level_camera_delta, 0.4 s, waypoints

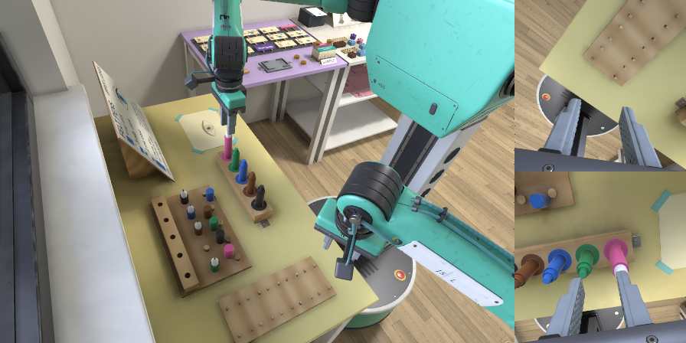R -38 549 690, 0 100 -1, -46 1 89, 34. L 202 531 309, 10 98 15, -84 0 54, 40. Base. Camera 733, 6 72 69, 100 -8 0

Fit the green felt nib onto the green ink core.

R498538359500500500500 L500501499500500500500 B500500500
